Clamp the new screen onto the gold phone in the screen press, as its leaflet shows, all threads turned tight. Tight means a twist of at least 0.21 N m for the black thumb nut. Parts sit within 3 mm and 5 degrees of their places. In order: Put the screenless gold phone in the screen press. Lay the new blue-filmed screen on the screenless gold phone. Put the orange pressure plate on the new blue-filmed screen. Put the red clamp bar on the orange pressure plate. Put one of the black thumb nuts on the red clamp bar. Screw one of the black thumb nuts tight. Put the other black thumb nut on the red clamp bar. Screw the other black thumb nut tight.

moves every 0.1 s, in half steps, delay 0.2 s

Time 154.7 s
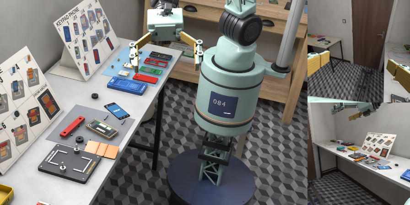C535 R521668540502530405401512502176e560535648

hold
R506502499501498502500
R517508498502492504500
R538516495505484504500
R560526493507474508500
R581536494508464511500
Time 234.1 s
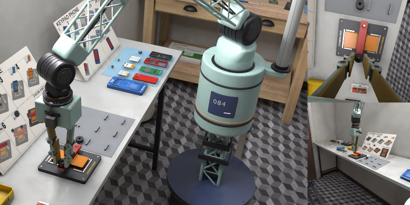C535 R440749523500600500590500457027e509594587

R501500502500580500500
R501500502500578500500
R500500500500578500500
R500500500500578500500
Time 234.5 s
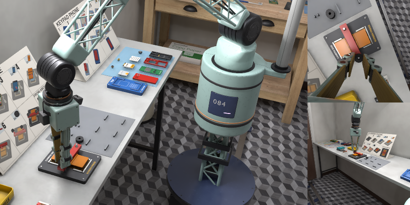C535 R440749523500600500549500413027e509594588

R500500500500578500500
R500500500500578500500
R500500500500580500500
R500500500500578500500
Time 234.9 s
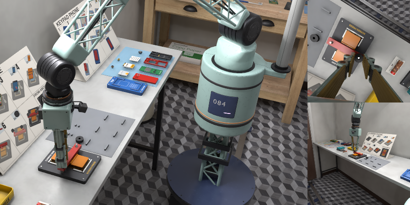C535 R440749523500600500490500400027e509594588

R500500500500578500500
R500500500500578500500
R500500500500578500500
R500500500500580500500
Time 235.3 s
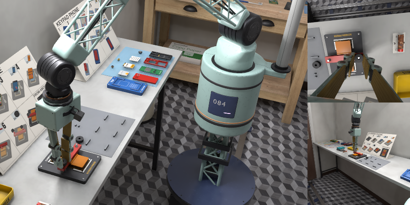C535 R440749523500600500435500424027e509594588

R500500500500578500500
R500500500500578500500
R500500500500578500500
R500500500500578500500
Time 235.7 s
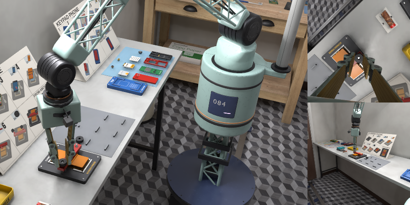C535 R440749523500600500403500475027e509594588

R500500500500578500500
R500500500500580500500
R500500500500576500510
R500500500500552500500
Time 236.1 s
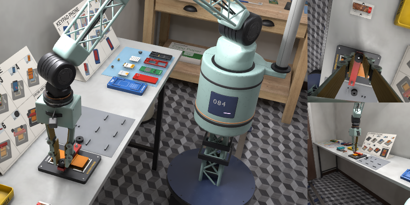C535 R440749523500600500406500535027e509594588

hold
hold
hold
R500500500500472500500
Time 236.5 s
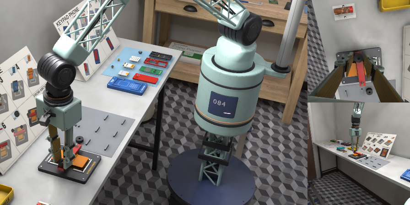C535 R440749523500600500417500556037e509594588

R500500500500440500500
R500500500500424500500
R500500500500422500500
R500500500500422500500
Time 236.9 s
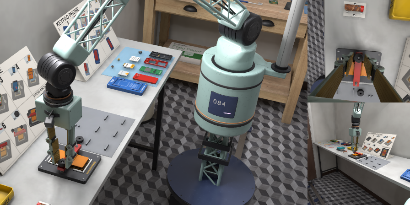C535 R440749523500600500402500521037e509594588

R500500500500420500500
R500500500500422500500
R500500500500422500500
R500500500500422500500
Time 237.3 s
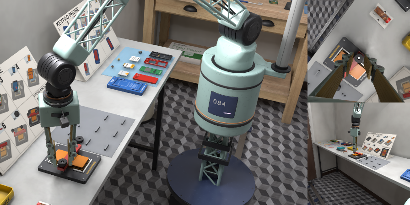C535 R440749523500600500408500461037e509594588

R500500500500422500500
R500500500500422500500
R500500500500422500500
R500500500500422500500
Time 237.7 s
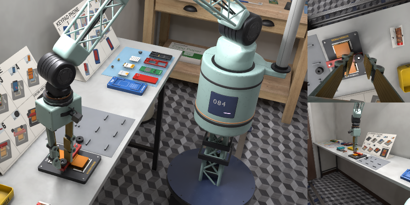C535 R440749523500600500447500415037e509594588

R500500500500422500500
R500500500500422500500
R500500500500424500500
R500500500500422500500
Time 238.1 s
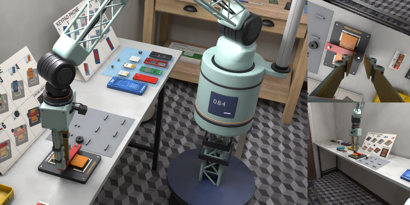C535 R440749523500600500505500400037e509594588

R501500502500422500500
R501500502500422500500
R500500500501422502500
R499500498501422502500
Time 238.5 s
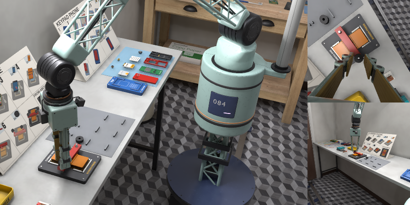C535 R440749523500600500561499421037e509594588

R500500500500422500500
R500500500500422500500
R500500500500422500500
R502500499500422500500
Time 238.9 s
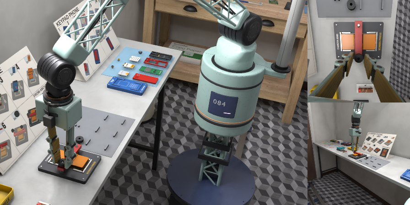C535 R440749523500600500595500469037e509594588

R500500500500424500500
R500500500500422500500
R500500500500422500500
R500500500500422500500
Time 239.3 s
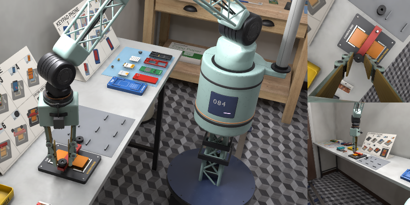C535 R440749523500600500596500529037e509594588

R500500500500422500500
R500500500500422500500
R500500500500422500500
R500500500500422500500
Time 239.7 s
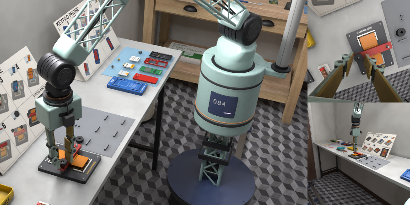C535 R440749523500600500562500579037e509594588

R500500500500422500500
R500500500500422500500
R500500500500422500500
R500500500500438500500
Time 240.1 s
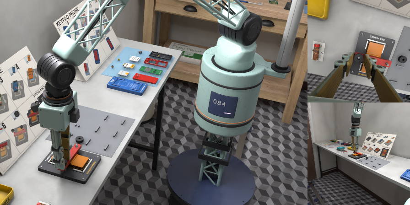C535 R440749523500600500506500600037e509594587

R500500500500470500500
hold
R500500500500500500500
R500500500500500500485
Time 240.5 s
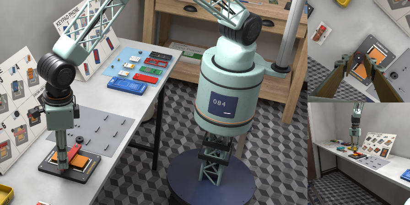C535 R440749523500600500477500597037e509594587

hold
hold
hold
hold
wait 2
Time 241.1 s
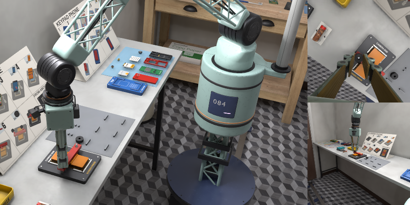C535 R440749523500600500477500597027e509594587

R500500500500500500493
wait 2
R500500500500536500500
R500502500500570500500
R500502500500580500500
R500502500500578500500
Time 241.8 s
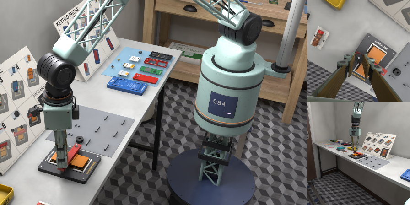C535 R440749523500600500504500600027e509594587

R500502500500578500500
R500502500500580500500
R500502500500580500500
R501502502500580500500
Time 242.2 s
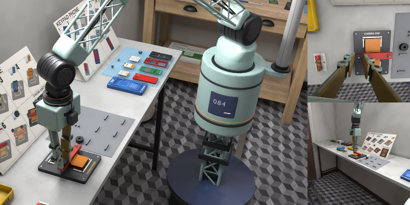C535 R440749523500600500561500579027e509594587

R501502502500580500500
R501502502500580500500
R501502502500580500500
R501502502500580500500
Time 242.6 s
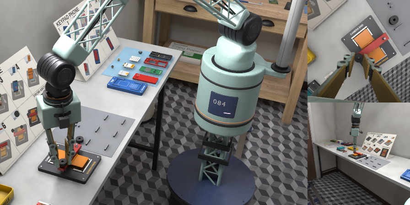C535 R440749523500600500596500529027e509594587

R501502502500580500500
R501502502500580500500
R501502502500580500500
R501502502500580500500
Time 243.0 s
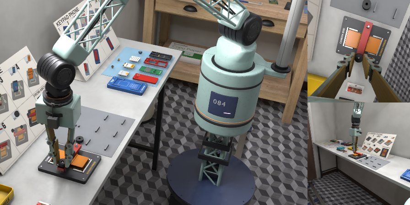C535 R440749523500600500595500468027e509594588

R501502502500580500500
R501502502500580500500
R501502502500580500500
R503502501500580500500
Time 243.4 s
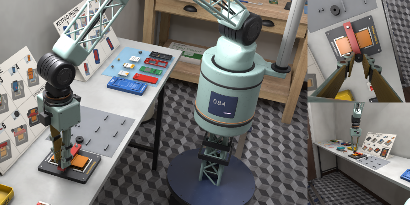C535 R440749523500600500558500419027e509594588

R503502501500580500500
R503502501500578500500
R501502502500578500500
R501502502500580500500
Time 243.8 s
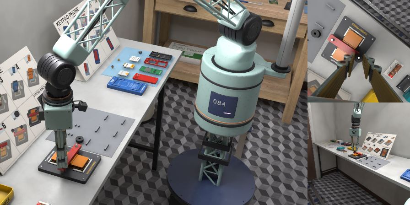C535 R440749523500600500500500400027e509594588

R502502499500580500500
R502502499499578498500
R502502499499568498500
R500502500500558500500
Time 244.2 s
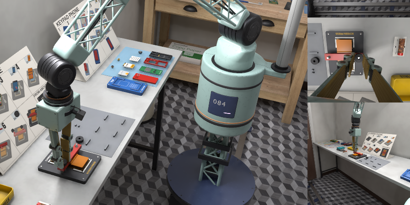C535 R440749523500600500443500418027e509594588

R502502499500556500500
R502502499500556500500
R502502499499556498500
R500502500499552498500
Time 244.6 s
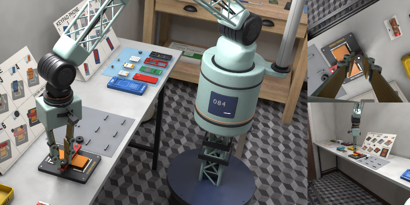C535 R440749523499600500414500449027e509594587

R501502502500534500490
R501502502500514500500
hold
hold
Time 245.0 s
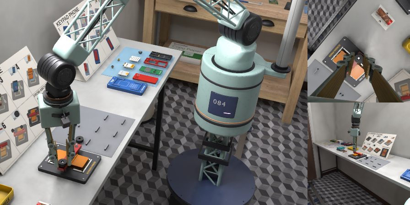C535 R440749523500600500404500471028e509594588

hold
hold
R500500500500500500500
hold
hold
hold
R500500500500500500514
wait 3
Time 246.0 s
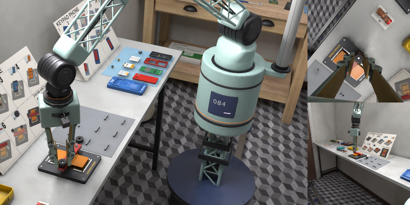C535 R440749523500600500404500472032e509594588

hold
hold
R500494500
R501480502
R501468506502494499500
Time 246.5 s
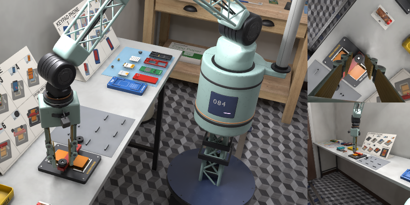C535 R440749523500600500404500472043e509594588

R502460512502474499500
R502462517500452500500
R503474523500436500500
R505488527502426499500
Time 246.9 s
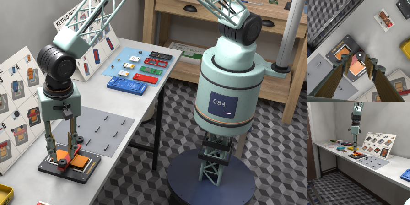C535 R440741525500600500411500453043e512589591

R506498528502424499500
R506500528502424499500
R505498527502424499500
R505500527500422500500
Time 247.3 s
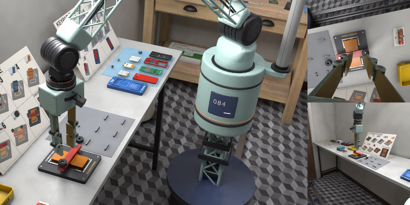C535 R441740531500600500451500413043e512585594

R505500527500424500500
R506500528502424499500
R504500528502424499500
R505500529500424500500
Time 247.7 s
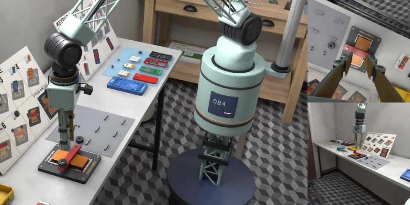C535 R442740537499600500509500400043e513582598

R504500528500424500500
R506500528503424501500
R505500527503424501500
R508500527500424500500
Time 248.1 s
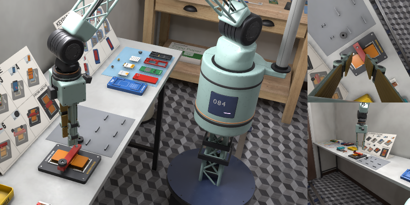C535 R443740544499600499563500423043e513579602

R506500528500422500500
R505498529500424500500
R504500528502424499500
R504500528502424499500
